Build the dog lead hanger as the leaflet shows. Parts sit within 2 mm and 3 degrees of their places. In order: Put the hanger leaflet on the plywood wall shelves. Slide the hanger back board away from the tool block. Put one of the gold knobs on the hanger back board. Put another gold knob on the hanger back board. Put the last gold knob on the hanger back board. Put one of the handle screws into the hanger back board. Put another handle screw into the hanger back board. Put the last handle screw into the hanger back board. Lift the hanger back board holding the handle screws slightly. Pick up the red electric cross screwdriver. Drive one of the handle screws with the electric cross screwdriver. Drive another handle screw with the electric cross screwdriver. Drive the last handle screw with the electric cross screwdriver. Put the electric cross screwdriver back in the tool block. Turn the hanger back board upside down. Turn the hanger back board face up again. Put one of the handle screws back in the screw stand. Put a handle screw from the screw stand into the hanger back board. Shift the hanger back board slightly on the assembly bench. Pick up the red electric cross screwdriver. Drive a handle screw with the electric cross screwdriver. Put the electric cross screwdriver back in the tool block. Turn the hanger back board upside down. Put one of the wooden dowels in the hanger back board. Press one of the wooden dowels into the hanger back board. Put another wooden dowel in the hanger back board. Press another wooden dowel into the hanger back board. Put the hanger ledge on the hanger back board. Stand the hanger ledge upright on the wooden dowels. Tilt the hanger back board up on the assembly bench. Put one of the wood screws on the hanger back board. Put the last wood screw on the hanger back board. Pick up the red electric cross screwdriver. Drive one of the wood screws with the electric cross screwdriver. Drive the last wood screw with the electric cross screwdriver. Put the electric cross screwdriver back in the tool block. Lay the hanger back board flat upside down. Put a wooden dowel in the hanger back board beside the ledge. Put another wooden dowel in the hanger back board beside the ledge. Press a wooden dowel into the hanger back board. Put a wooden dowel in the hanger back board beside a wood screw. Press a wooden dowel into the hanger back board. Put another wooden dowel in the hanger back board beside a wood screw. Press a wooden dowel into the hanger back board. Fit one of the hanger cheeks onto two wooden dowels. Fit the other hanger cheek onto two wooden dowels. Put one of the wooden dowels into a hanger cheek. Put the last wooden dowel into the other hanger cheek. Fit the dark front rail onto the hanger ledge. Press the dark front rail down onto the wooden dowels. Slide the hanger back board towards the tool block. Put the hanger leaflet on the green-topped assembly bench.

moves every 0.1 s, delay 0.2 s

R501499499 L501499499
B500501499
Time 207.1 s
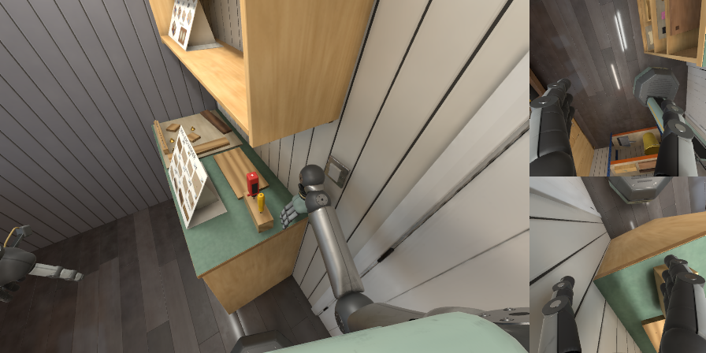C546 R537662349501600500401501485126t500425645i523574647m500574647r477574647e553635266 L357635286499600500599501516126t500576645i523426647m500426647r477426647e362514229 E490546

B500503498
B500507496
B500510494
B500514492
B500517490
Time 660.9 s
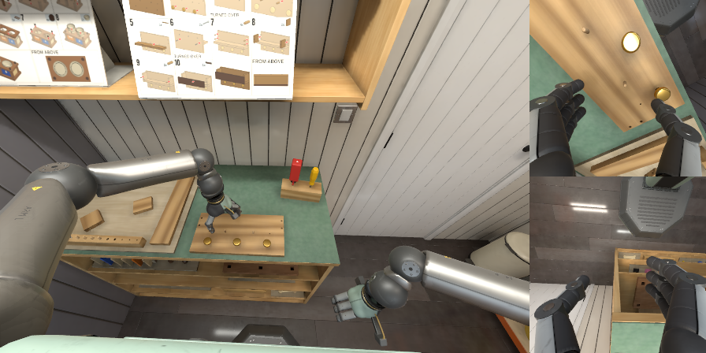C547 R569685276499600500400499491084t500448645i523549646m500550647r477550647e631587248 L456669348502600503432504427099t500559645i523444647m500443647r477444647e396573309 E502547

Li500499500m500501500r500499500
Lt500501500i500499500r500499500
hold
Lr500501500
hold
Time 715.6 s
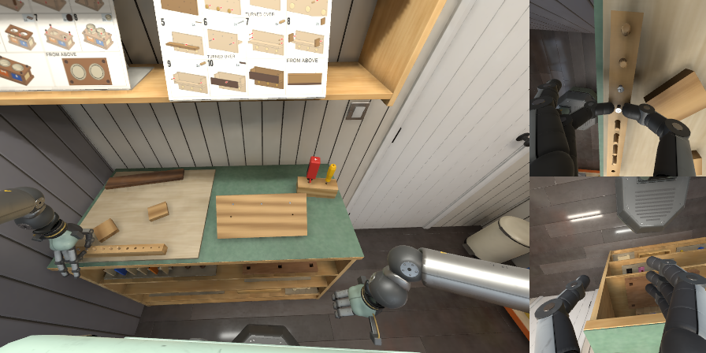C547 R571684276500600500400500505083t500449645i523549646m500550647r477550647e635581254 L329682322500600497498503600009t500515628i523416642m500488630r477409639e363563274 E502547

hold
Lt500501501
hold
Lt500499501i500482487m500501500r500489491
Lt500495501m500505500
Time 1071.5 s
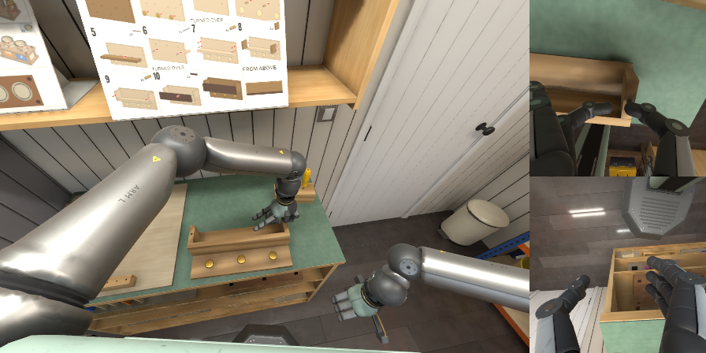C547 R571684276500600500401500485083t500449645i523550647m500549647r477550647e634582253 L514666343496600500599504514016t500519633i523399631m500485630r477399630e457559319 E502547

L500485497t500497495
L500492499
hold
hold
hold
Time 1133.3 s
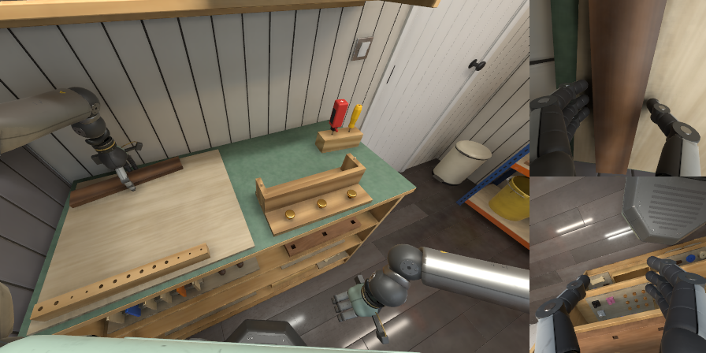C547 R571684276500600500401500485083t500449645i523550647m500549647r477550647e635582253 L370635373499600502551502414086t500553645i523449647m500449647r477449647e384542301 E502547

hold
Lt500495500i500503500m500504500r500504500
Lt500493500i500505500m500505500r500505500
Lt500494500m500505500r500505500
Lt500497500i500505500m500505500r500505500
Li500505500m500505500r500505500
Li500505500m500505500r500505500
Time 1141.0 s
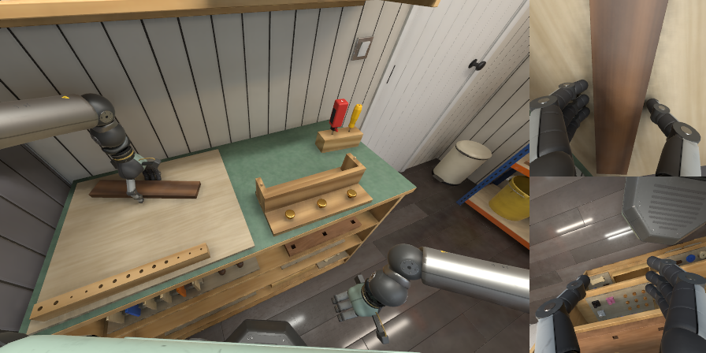C547 R571684276500600500401500485083t500449645i523550647m500549647r477550647e635582253 L391635361500600500498500400085t500552645i523449647m500450647r477450647e377536293 E502547

hold
Lt500497500i500505500m500505500r500505500
Lt500499500i500505500m500505500r500505500
Li500505500m500505500r500505500
Lt500498500i500505500m500505500r500505500
Lt500497500i500505500m500505500r500505500
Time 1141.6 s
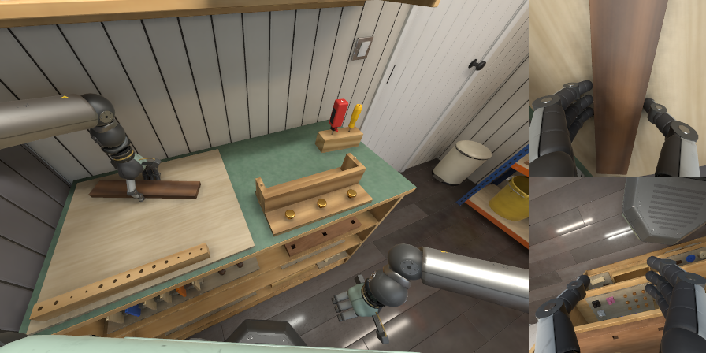C547 R571684276500600500401500485083t500449645i523550647m500549647r477550647e635582253 L390635360500600500498500400072t500547645i523456647m500457647r477456647e377536293 E502547

Lt500497500i500505500m500505500r500505500
Lt500501500i500499500m500499500r500505500
Lt500495500i500502500m500502500r500502500
Lt500482498i500508499m500508499r500507499
Lt500470494i500515498m500515498r500513498
Lt500468492i500517497m500517497r500516497
Lt500468492i500519497m500519497r500518497
Lr500519497
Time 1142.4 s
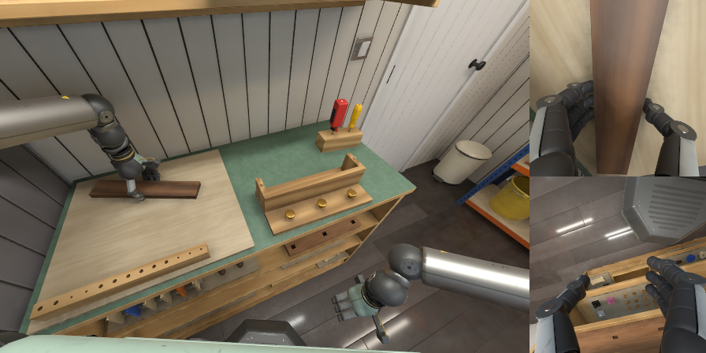C547 R571684276500600500401500485083t500449645i523550647m500549647r477550647e635582253 L390635360500600500498500400064t500543645i523461647m500461647r477461647e377536293 E502547

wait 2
L501498499
L501496499
L500494499
L500492499
L501491499
L501491499
L500492499
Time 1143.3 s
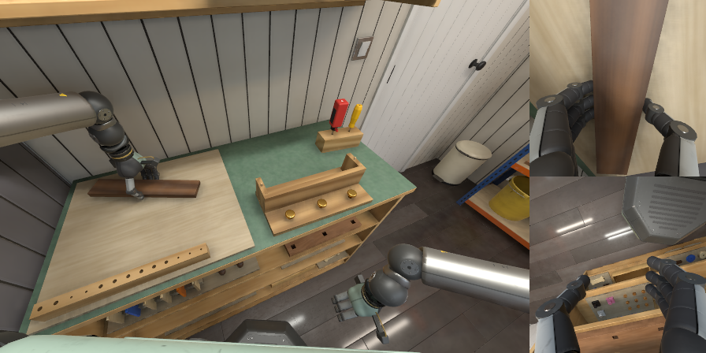C547 R571684276500600500401500485083t500449645i523550647m500549647r477550647e635582253 L390633360500600500498500400064t500543645i523461647m500461647r477461647e377535292 E502547

hold
L500497499
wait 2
L502488497
L504479496e502489499
L505477496
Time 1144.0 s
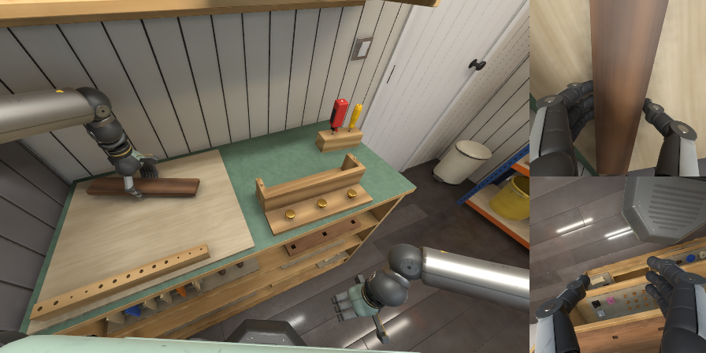C547 R571684276500600500401500485083t500449645i523550647m500549647r477550647e635582253 L391631360500600500498500400064t500543645i523461647m500461647r477461647e377534292 E502547

L504482496
L502489498
hold
hold
hold
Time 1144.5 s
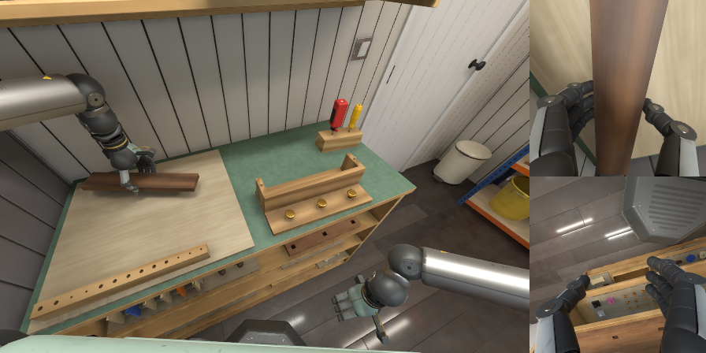C547 R571684276500600500401500485083t500449645i523550647m500549647r477550647e635582253 L392623359500600500498500400064t500543645i523461647m500461647r477461647e376530290 E502547

hold
B500495503
B500486509
B501475515
B502466521
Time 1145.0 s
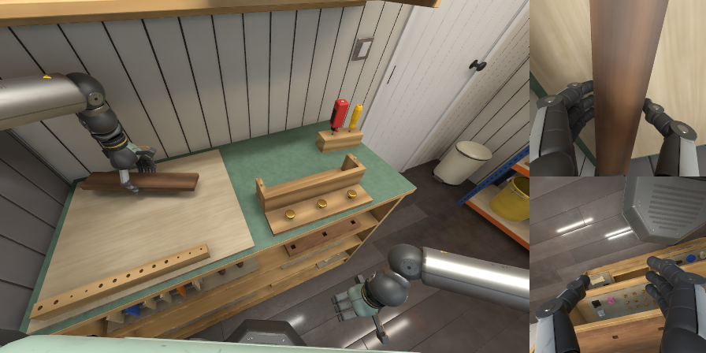C547 R572684276500600500401500485083t500449645i523550647m500549647r477550647e636582252 L393623359500600500498500400064t500543645i523461647m500461647r477461647e377530291 E502547

B502457526
B502449531
B503442535
B503438539
B503435540
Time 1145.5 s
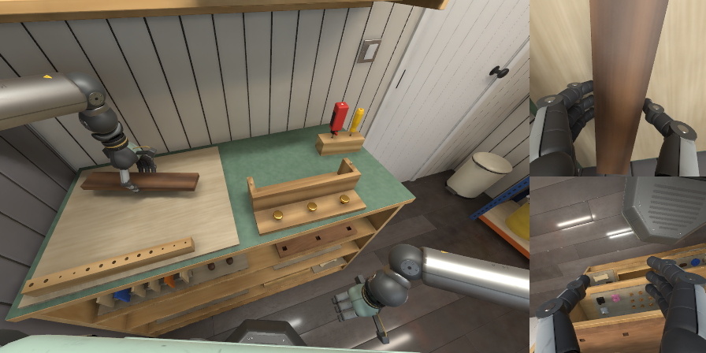C547 R572684276500600500401500485083t500449645i523550647m500549647r477550647e633582251 L393623359500600500498500400064t500543645i523461647m500461647r477461647e375530292 E502547

B504433541
B504432542
B504433542
B504435541
B504438539
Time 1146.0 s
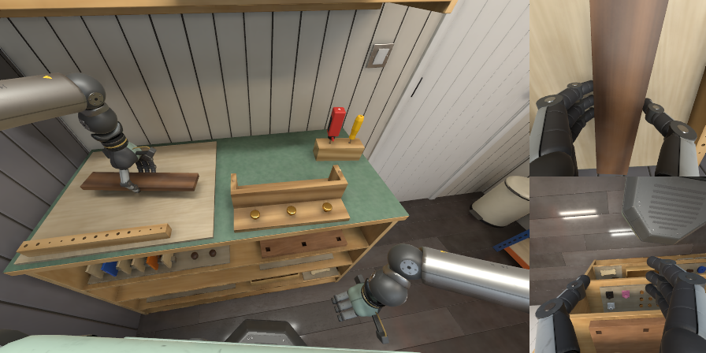C547 R571684276500600500401500485083t500449645i523550647m500549647r477550647e632582251 L392623360500600500498500400064t500543645i523461647m500461647r477461647e374530293 E502547

B503445534
B502451530
B502459526
B501467521
B501477514
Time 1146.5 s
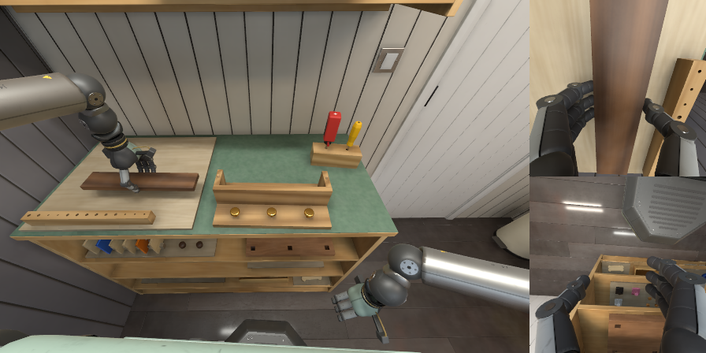C547 R571684276500600500401500485083t500449645i523550647m500549647r477550647e632582252 L392623359500600500498500400064t500543645i523461647m500461647r477461647e374530292 E502547

B500487508
hold
hold
hold
hold
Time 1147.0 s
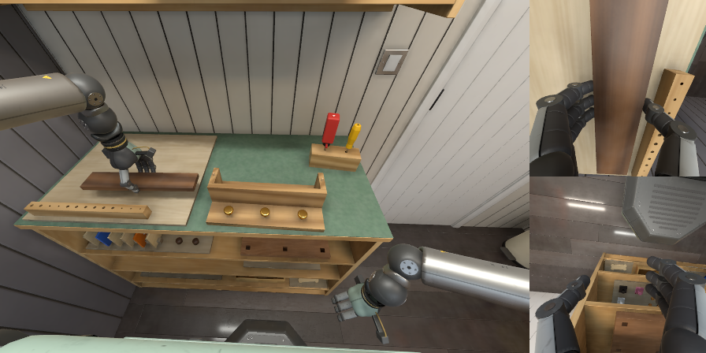C547 R571684276500600500401500485083t500449645i523550647m500549647r477550647e634582253 L392622359500600500498500400064t500543645i523461647m500461647r477461647e376530290 E502547

hold
hold
R500497499 L501496499
R500493499e500494501 L500492498e502494502
R500488499e499488501 L499486498e501487502
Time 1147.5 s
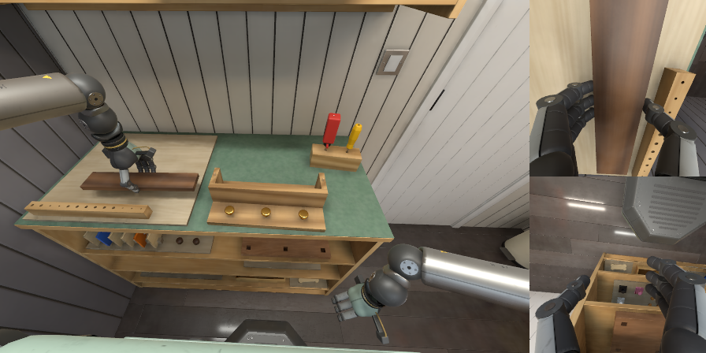C547 R571684276500600500401500485083t500449645i523550647m500549647r477550647e635582253 L392623359500600500498500400064t500543645i523461647m500461647r477461647e376530290 E502547

R500483499e499482501 L500481499e501482502
R500478499e499479501 L501477499e502479502
R500475499e500478501 L501473499e502477502
R500472500e500476501 L500470499e502476501
R500473499e500477501 L500472499e502476501
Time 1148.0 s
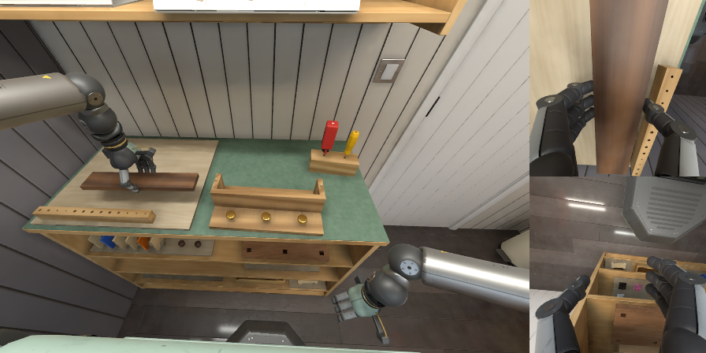C547 R571684276500600500401500485083t500449645i523550647m500549647r477550647e635583253 L392622359500600500498500400064t500543645i523461647m500461647r477461647e377531290 E502547

R501477499e500479501 L500476498e502478502
R501480499e500480501 L501478499e502480502
R501480499e499481501 L501478499e502480502
R500481499e499481501 L500479499e502480502
R500479499e499480501 L500478499e502479502
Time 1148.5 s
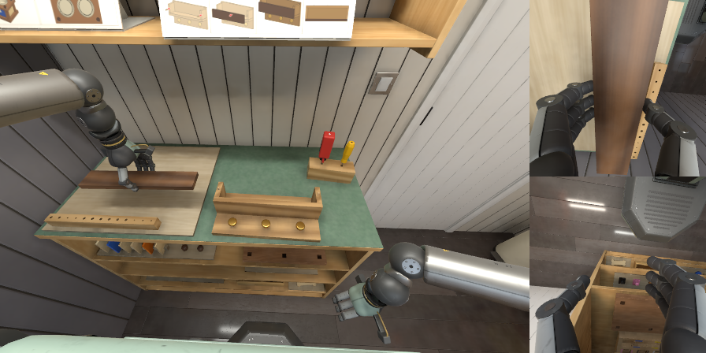C547 R571682276500600500401500485083t500449645i523550647m500549647r477550647e635582253 L392621359500600500498500400064t500543645i523461647m500461647r477461647e377530290 E502547

R500480499e499480501 L500478498e502479502
R500480499e499480501 L501478498e502480502
R500479499e499479501 L501477499e502479502
R500477499e500478501 L501476499e502478502
R501478499e500478501 L500476499e502478502
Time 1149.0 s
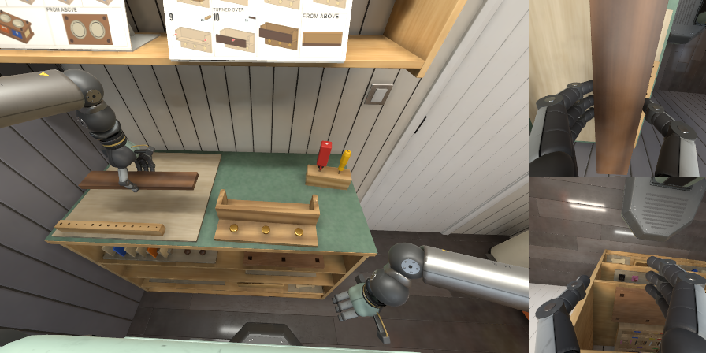C547 R571683276500600500401500485083t500449645i523550647m500549647r477550647e635583253 L392621359500600500498500400064t500543645i523461647m500461647r477461647e377531290 E502547

R501478499e500479501 L500477498e502479502
R500479499e500480501 L500478498e502479502
R500479499e499480501 L501477499e502479502
R500479499e499480501 L501477499e502479503
R501480499e499479501 L501478499e502479503
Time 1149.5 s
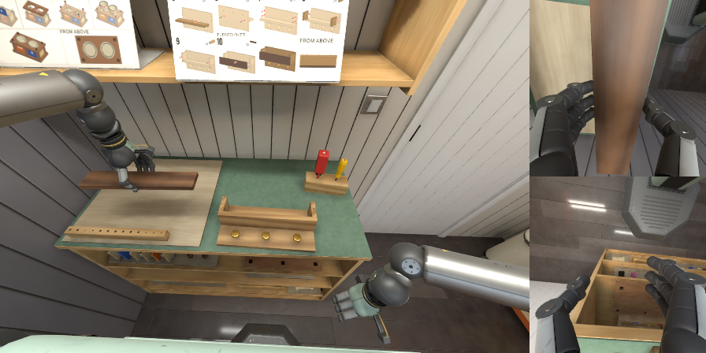C547 R571682276500600500401500485083t500449645i523550647m500549647r477550647e635582253 L392621359500600500498500400064t500543645i523461647m500461647r477461647e377530290 E502547

R501485499e499481501 L500483498e502481503
R500490499e499488501 L500488498e502487503
hold
hold
hold
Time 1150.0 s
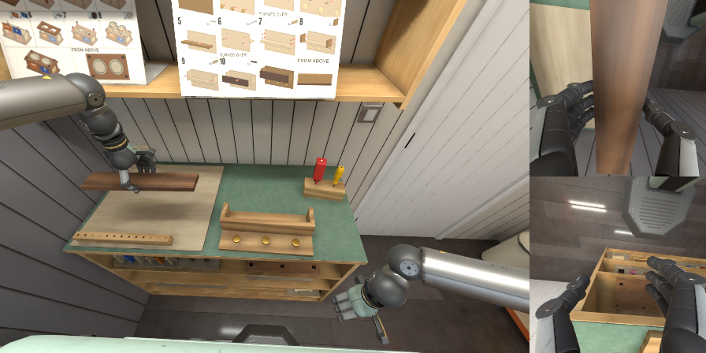C547 R571685276500600500401500485083t500449645i523550647m500549647r477550647e635582253 L392623359500600500498500400064t500543645i523461647m500461647r477461647e377530290 E502547

R501498499
hold
L501497498
L503496498500501497500
L504496498500503492500
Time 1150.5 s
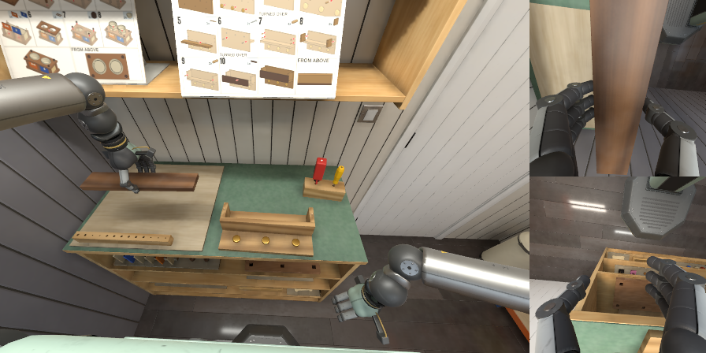C547 R571684276500600500401500485083t500449645i523550647m500549647r477550647e635582253 L392623359500600500498500400064t500543645i523461647m500461647r477461647e376530290 E502547

L506495497501504488500
L507494496501505485500
L509494496501506483500
L509494496501506483500
L509494496501506483500
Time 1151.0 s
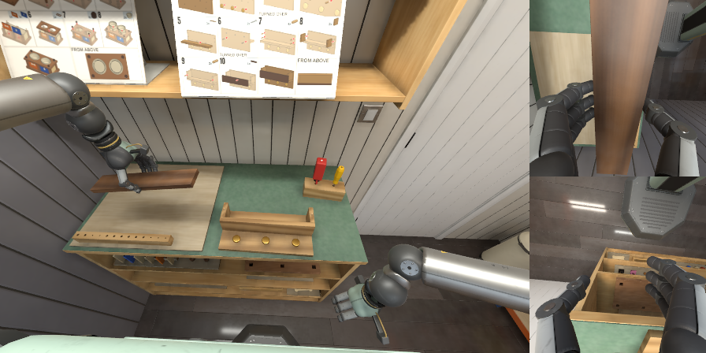C547 R571684276500600500401500485083t500449645i523550647m500549647r477550647e635582253 L395621358520598500492502400064t500543645i523461647m500461647r477461647e373532287 E502547

L510494496501506483500
L510494496501506482500
L509494496501506482500
L509494496501506483500
L510495496501506483500e508504510
